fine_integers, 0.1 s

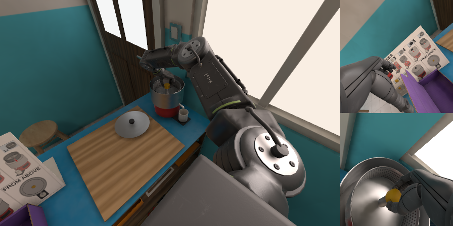R 569 -527 198, 1 0 -100, -31 -95 0, 26, tips 13 20 104, 18 58 106, 4 59 105, -11 53 102, -23 55 92. L 451 346 364, 0 0 -100, -100 0 0, 81, tips 13 10 103, 18 -89 104, 3 -90 105, -11 -90 102, -24 -88 86. Base. Head -47 47. Camera 109 -59 666, 46 -50 -73, -73 -68 0
56933,-52743,19806,31011,-5001,109,2566,1324,2027,10378,1806,5829,10553,365,5876,10536,-1079,5311,10247,-2311,5476,9193,45111,34568,36378,22200,-22199,-26,8060,1263,1037,10329,1774,-8906,10425,335,-8955,10524,-1054,-9012,10210,-2366,-8788,8574,0,0,0,-8210,8197

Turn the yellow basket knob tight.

56808,-52633,19912,31076,-4596,92,1070,1224,2827,10278,1706,5229,10453,365,5476,10437,-1080,5345,10248,-2313,5459,9191,45062,34568,36390,22204,-22205,-8,8060,1263,1037,10329,1774,-8906,10425,335,-8955,10524,-1054,-9012,10210,-2366,-8788,8574,6,-9,-6,-8204,8197
